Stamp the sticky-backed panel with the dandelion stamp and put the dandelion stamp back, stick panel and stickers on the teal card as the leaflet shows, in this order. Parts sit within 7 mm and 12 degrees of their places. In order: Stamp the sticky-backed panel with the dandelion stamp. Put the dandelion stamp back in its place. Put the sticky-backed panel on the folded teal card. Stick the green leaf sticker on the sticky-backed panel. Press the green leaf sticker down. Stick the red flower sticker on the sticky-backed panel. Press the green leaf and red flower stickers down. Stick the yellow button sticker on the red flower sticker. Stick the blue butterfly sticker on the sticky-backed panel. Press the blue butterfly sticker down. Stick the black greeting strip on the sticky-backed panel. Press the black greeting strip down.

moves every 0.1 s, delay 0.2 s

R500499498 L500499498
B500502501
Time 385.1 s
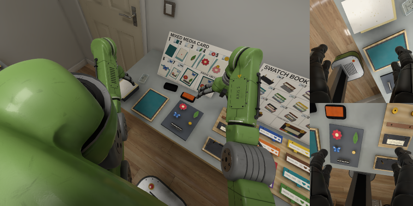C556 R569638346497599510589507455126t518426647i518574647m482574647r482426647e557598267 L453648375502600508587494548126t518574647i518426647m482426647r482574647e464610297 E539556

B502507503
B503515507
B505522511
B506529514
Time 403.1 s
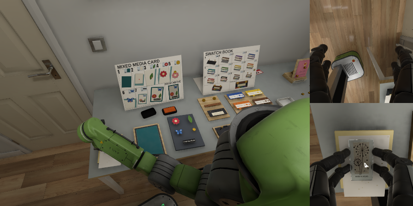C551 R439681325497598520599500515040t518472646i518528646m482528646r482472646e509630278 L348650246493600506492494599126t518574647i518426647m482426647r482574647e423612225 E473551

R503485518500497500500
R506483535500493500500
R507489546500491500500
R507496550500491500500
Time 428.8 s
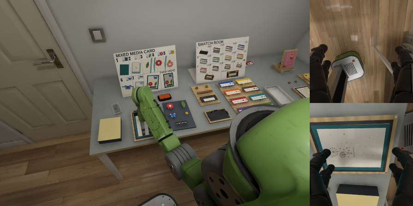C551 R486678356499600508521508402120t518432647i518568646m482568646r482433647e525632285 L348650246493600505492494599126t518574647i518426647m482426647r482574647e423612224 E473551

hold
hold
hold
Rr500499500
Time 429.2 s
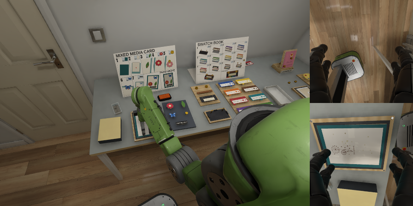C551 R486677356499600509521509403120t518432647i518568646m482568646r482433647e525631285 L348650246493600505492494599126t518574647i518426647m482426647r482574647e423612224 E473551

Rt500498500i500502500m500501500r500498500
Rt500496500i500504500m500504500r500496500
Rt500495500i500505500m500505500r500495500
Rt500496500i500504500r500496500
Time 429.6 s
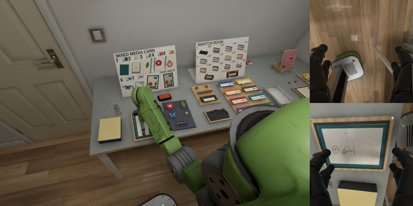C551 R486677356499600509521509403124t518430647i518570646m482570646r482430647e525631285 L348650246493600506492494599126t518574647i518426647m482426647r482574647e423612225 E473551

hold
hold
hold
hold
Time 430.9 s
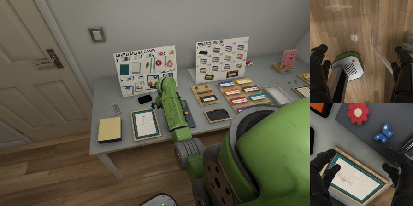C551 R519679382497599516584511446086t518445647i518547646m482548646r482450647e532628295 L348650246493600506492494599126t518574647i518426647m482426647r482574647e423612224 E473551

R542502531505472495500t500509500i500487485m500487486r500512489
R539503529505472495500t500509498i500488489m500488488r500513486
R536504526505473494500t500509493i500489493m500489492r500511489
R531506523504477495500t500509490i500491498m500490497r500511494
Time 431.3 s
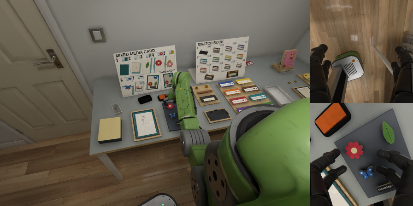C551 R536680395496598520599507487058t518456646i518530632m482531632r482467635e538625304 L348650246493600506492494599126t518574647i518426647m482426647r482574647e423612224 E473551

R525508519503482496500t500510487i500496499m500494499r500508498
R519511514503486497500t500512490i500497500m500496500
R514512509503489497500t500510494
R507507504502494498500t500508498
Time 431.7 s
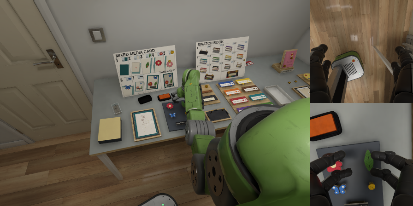C551 R546684402496597523599502511041t518468633i518524630m482524631r482475631e542622311 L348650246493600506492494599126t518574647i518426647m482426647r482574647e423612224 E473551

Rt500506499
R500499499t500500499i500494498m500494498r500506498
Rt500502500i500499500m500499500r500501500
Rm500501500
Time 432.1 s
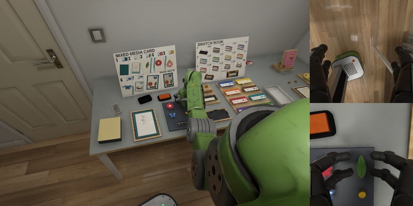C551 R547686404496597524599500516031t518476630i518523630m482522630r482477631e543622312 L348650246493600505492494599126t518574647i518426647m482426647r482574647e423612224 E473551

Ri500503501
R500500499
R499500499i500501500r500499500
R499499499
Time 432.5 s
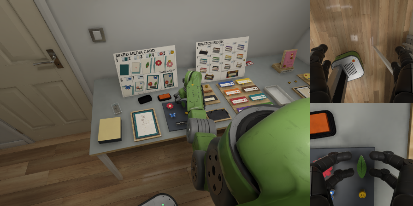C551 R547686404496597524599500516030t518477631i518523630m482523630r482478631e543622312 L348650246493600505492494599126t518574647i518426647m482426647r482574647e423612224 E473551

hold
hold
hold
R501506499500499500500t500506500i500495500m500495500r500505500
R501511499
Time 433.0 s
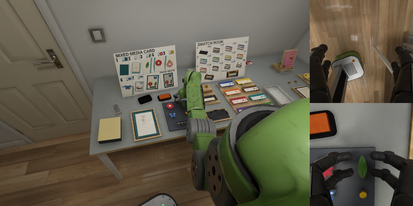C551 R547686404496597524599500516030t518477631i518523630m482523630r482477631e543622312 L348650246493600505492494599126t518574647i518426647m482426647r482574647e423612224 E473551

R501509499i500495500r500505500
R500504499t500503500i500495500m500495500r500505500
Ri500495500m500495500r500505500
Rt500502500
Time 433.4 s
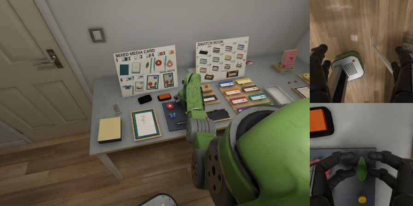C552 R547690404496597524599500517019t518483631i518518630m482518630r482482631e543623312 L348650246493600505492494599126t518574647i518426647m482426647r482574647e423612224 E473551

Rt500498499i500499499m500499499r500501499
Rt500500498i500498498m500496497r500504497
Ri500498498
Rt500503499i500497499m500494498r500505498
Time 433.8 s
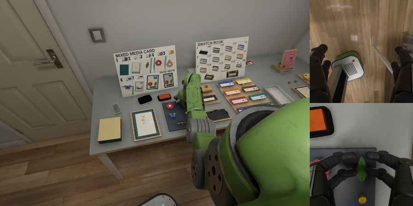C551 R547690404496597524599500517015t518483630i518514630m482517631r482484631e543623312 L348650246493600505492494599126t518574647i518426647m482426647r482574647e423612224 E473551

Rt500502500
R501495499i500498500
R499490497
R488481490500502500500
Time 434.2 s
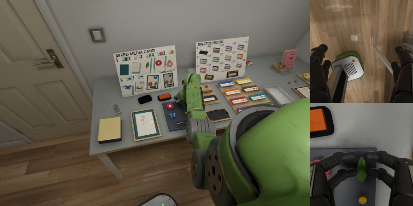C551 R547689404496597524599500517010t518486629i518511629m482516631r482484631e543623312 L348650246493600505492494599126t518574647i518426647m482426647r482574647e423612224 E473551

R475474481500503500500
R465479473500504500500
R458490469499504500500
R455497467499504500500
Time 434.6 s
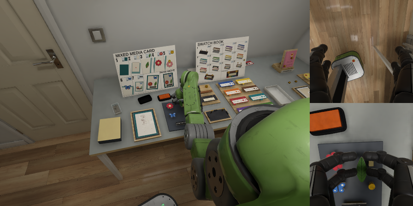C551 R535680395497597525599500512009t518486629i518511629m482516631r482484631e539625304 L348650246493600505492494599126t518574647i518426647m482426647r482574647e423612224 E473551

R455500467499504501500
R456501467499504501500
R456500467500504500500
R456502467500504500500
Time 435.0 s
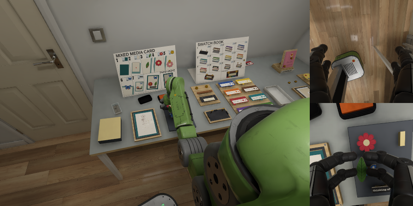C551 R518680383498597524600500507009t518486629i518511629m482516631r482484631e533629292 L348650246493600505492494599126t518574647i518426647m482426647r482574647e423612224 E473551

R457505467499504501500
R461515470499504501500
R467523475500503500500
R481517485500502501500
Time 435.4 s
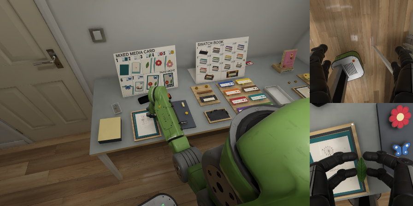C551 R500683369500597524600500500009t518486629i518511629m482516631r482484631e529632283 L348650246493600505492494599126t518574647i518426647m482426647r482574647e423612225 E473551

hold
hold
hold
hold
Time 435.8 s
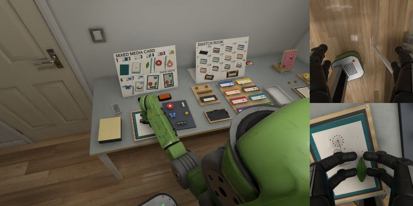C551 R495688365500597524600500499009t518486629i518511629m482516631r482484631e529634281 L348650246493600506492494599126t518574647i518426647m482426647r482574647e423612225 E473551

hold
R501505498500498500500
R501509498500497500500
R501508498
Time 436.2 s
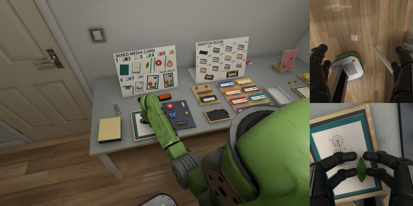C551 R495689365500597524600500500009t518486629i518511629m482516631r482484631e529634281 L348650246493600506492494599126t518574647i518426647m482426647r482574647e423612225 E473551

R501505499
R501503499
hold
hold
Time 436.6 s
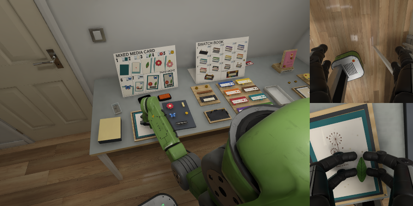C551 R495691365499597524600500501009t518486629i518511629m482516631r482484631e529635281 L348650246493600506492494599126t518574647i518426647m482426647r482574647e423612225 E473551

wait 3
R502501500
hold
hold
R501500499
hold
hold
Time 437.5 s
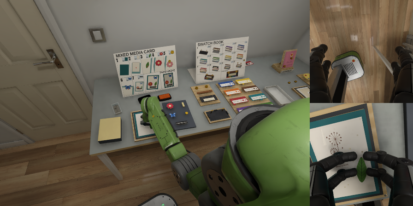C551 R495692365499597524600500501009t518486629i518511629m482516631r482484631e529635281 L348650246493600506492494599126t518574647i518426647m482426647r482574647e423612225 E473551

R501501500t500498500i500503500m500498498r500503498
Rt500494501i500508501m500503499r500497499
Rt500492501i500512502m500506500r500494500
R501499499m500507500r500493500
R501494500
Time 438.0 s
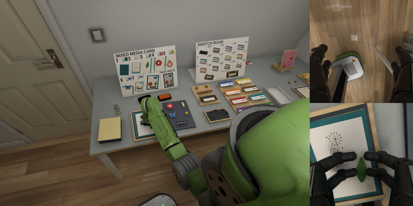C551 R495692365499597524600500501017t518482630i518515629m482517630r482483630e529635281 L348650246493600506492494599126t518574647i518426647m482426647r482574647e423612225 E473551

R500491500m500502500
R495492499
R490495499
R489498500
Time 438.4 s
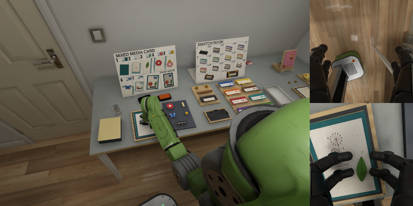C551 R494690365499597524600500501029t518477630i518523630m482523630r482477630e529634281 L348650246493600506492494599126t518574647i518426647m482426647r482574647e423612225 E473551

R492501500
R496505499
R499507499
R501506499500500500500
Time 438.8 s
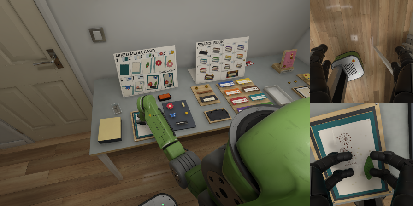C551 R490689365500597524600500501029t518477630i518523631m482523630r482477630e527634282 L348650246493600506492494599126t518574647i518426647m482426647r482574647e423612225 E473551

R501504499
R501504499m500501501
Rm500501502
hold
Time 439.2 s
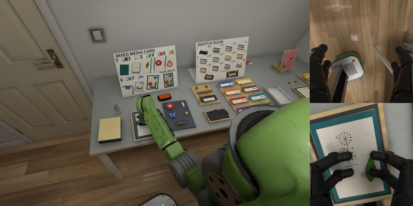C551 R490691365500597524600500501029t518477630i518523631m482522629r482477630e527634282 L348650246493600506492494599126t518574647i518426647m482426647r482574647e423612225 E473551

Rm500502503
R501502499500500500500t500497500i500503500m500505503r500497500
R501497499t500491501i500509500m500512503r500492500
R503489501t500491501m500515503r500491500
R511477509502503500500m500514502
R520470518503506499500m500503500r500497500
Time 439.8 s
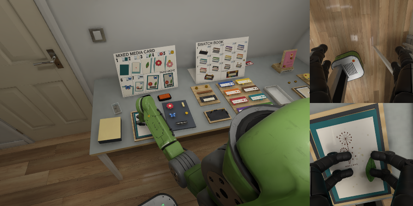C551 R490690365500597524600499501039t518472631i518527631m482528631r482473630e527634282 L348650246493600506492494599126t518574647i518426647m482426647r482574647e423612225 E473551

R529478527504507499500m500498499
R536490533504507500500t500500499m500496499
R539497536504507500500m500497499
R538499536504506499500
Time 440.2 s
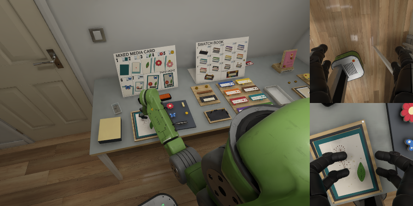C551 R500681374503596528600499493048t518468631i518532631m482534631r482468630e528631287 L348650246493600506492494599126t518574647i518426647m482426647r482574647e423612225 E473551

R537500535504506499500
R534501532504506500500
R530503527504505500500
R525506522503504500500
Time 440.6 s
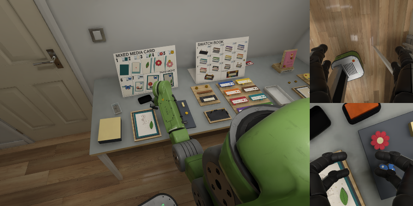C551 R516681390506594532599499483048t518468630i518532631m482532631r482468630e531630296 L348650246493600506492494599126t518574647i518426647m482426647r482574647e423612224 E473551

R519509517502503500500
R513511512502502500500
R507507505
hold
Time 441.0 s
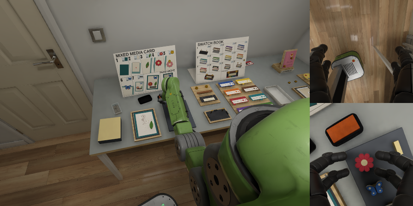C551 R526684399508593535598500478048t518468630i518532631m482532631r482468630e532629301 L348650246493600506492494599126t518574647i518426647m482426647r482574647e423612224 E473551

hold
hold
hold
hold
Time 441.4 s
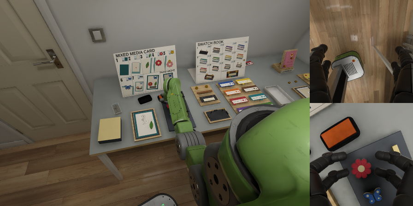C551 R527685400508593536597500477048t518468630i518532631m482532631r482468630e533629301 L348650246493600506492494599126t518574647i518426647m482426647r482574647e423612224 E473551

R500499500
hold
hold
hold
R500506499t500504500i500495500m500495500r500505500
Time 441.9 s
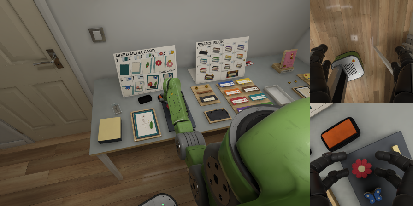C551 R527685400508593536597500478048t518468630i518532631m482532631r482468630e533629301 L348650246493600505492494599126t518574647i518426647m482426647r482574647e423612224 E473551

R500512499500501500500
R500510499i500495500m500495500r500505500
R500504500t500506500i500495500m500495500r500505500
R501501499i500496500m500495500r500505500
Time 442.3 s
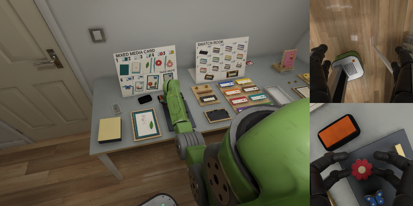C551 R527689400509593536597500477039t518472630i518527631m482528631r482473630e532630301 L348650246493600505492494599126t518574647i518426647m482426647r482574647e423612224 E473551

Rm500499500
Rt500498500i500499500m500498499r500501500
Rt500499500i500497499m500495498r500505498
hold
Rt500500499m500495498
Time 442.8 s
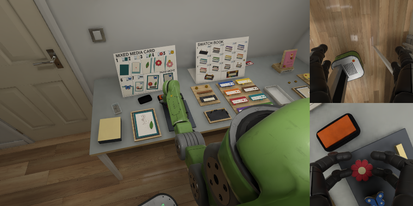C551 R527689400509593536597500477031t518475630i518522630m482527631r482474631e533630301 L348650246493600505492494599126t518574647i518426647m482426647r482574647e423612224 E473551

hold
R500496499i500499499
R499490498
R490482490
R479477481500499500500
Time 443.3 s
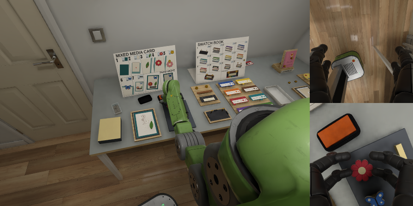C551 R526687400509593536597500477030t518475629i518521629m482527631r482474631e532630301 L348650246493600505492494599126t518574647i518426647m482426647r482574647e423612224 E473551

R470482473
R464491469500499500500
R463498468
R463500468500499500500
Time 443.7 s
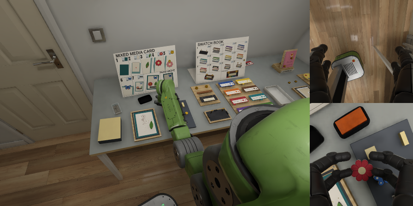C551 R514680390508593536598500478030t518475629i518521629m482527631r482474631e530631293 L348650246493600505492494599126t518574647i518426647m482426647r482574647e423612224 E473551

R463501467
R463501467
R463502467499499500500
R464505468
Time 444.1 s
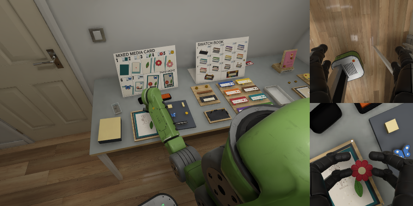C551 R497681376508593537598500479030t518475629i518521629m482527631r482474631e527633284 L348650246493600505492494599126t518574647i518426647m482426647r482574647e423612224 E473551

R467514471500499500500
R472520475500499501500
R484514485
hold
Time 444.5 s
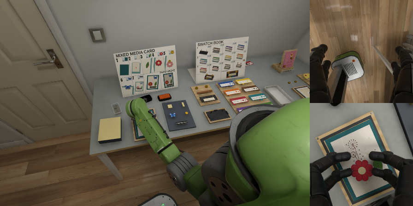C551 R483686363508592537598499480030t518475629i518521629m482527631r482474631e525635279 L348650246493600505492494599126t518574647i518426647m482426647r482574647e423612225 E473551

R501500499
hold
R501499500
hold
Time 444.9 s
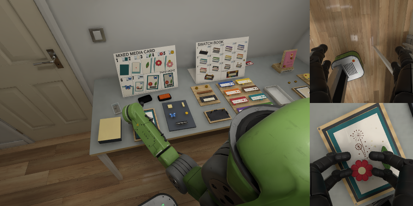C551 R481687362508593537598500481030t518475629i518521629m482527631r482474631e525635279 L348650246493600506492494599126t518574647i518426647m482426647r482574647e423612225 E473551

R501502500
R502506500
R502508500
R501507499
R501504499
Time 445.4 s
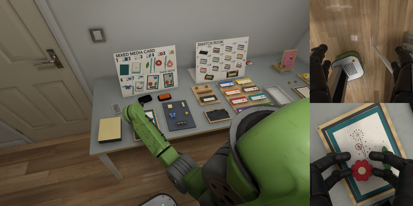C551 R481689362507593537598500481030t518475629i518521629m482527631r482474631e525636279 L348650246493600506492494599126t518574647i518426647m482426647r482574647e423612225 E473551

hold
hold
hold
hold
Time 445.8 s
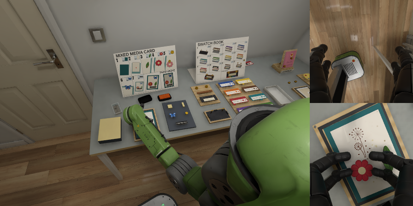C551 R481691362507593537598500481030t518475629i518521629m482527631r482474631e525636279 L348650246493600506492494599126t518574647i518426647m482426647r482574647e423612225 E473551

R502500500
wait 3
R501501500i500501500m500496498r500504498
Rt500497501i500505501m500500499r500500499
Rt500494501i500510502m500503500r500496500
R502499499t500494501i500510501m500505500r500494500
R501495499i500507501m500506501
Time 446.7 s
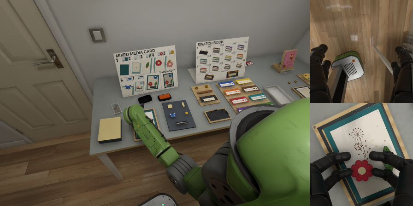C551 R482691362507593537598500481036t518472630i518525630m482527630r482474630e525636279 L348650246493600506492494599126t518574647i518426647m482426647r482574647e423612225 E473551

R502491500i500504500m500503500
R509492498t500499500
R517495496
R518498496
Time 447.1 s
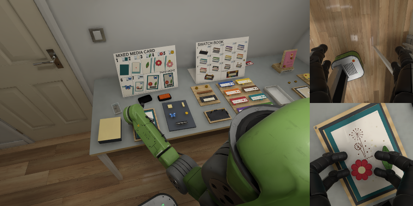C551 R482689362507593537598500481047t518468630i518531630m482532631r482468630e526636278 L348650246493600506492494599126t518574647i518426647m482426647r482574647e423612225 E473551

R514501497
R508506499
R503508500
R501506500
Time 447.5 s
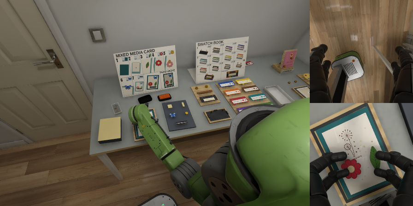C551 R488689361507593537598500481048t518468630i518532630m482532630r482468630e529637275 L348650246493600506492494599126t518574647i518426647m482426647r482574647e423612225 E473551

R501504499
R501504499m500500501
Rr500499501
hold
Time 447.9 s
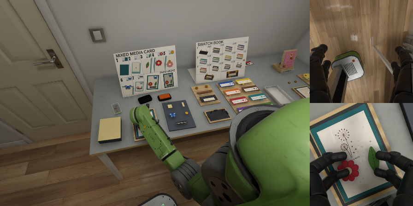C551 R489690361507593537598500481048t518468630i518532630m482532629r482469630e529637275 L348650246493600506492494599126t518574647i518426647m482426647r482574647e423612225 E473551

Rm500500502
R501503499t500502500i500497500m500497501r500502501
R502497499t500508500i500492500m500492501r500508501
R504490500t500501501i500498500m500498501r500502501
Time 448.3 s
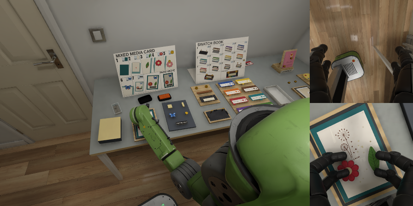C551 R488690361507593537598500481048t518468630i518532630m482532630r482469630e529637276 L348650246493600506492494599126t518574647i518426647m482426647r482574647e423612225 E473551

R513479505500501500500t500505499i500492498m500492498r500508498
R525473509500503500500t500509496i500485494m500485494r500514494
R537480514500504500500t500505499i500496500m500495500r500505500
R544491517499503500500t500502501i500498502m500498502r500502502
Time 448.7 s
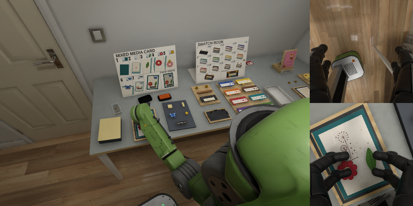C551 R492684362508593536598500480037t518473630i518526630m482526630r482475630e530635275 L348650246493600505492494599126t518574647i518426647m482426647r482574647e423612224 E473551

R547497518499503500500t500500502
R547499518500503500500t500499501
R547500517500503500500t500504498i500491497m500492497r500508497
R547500517500503499500t500501500i500500501m500500501r500499500
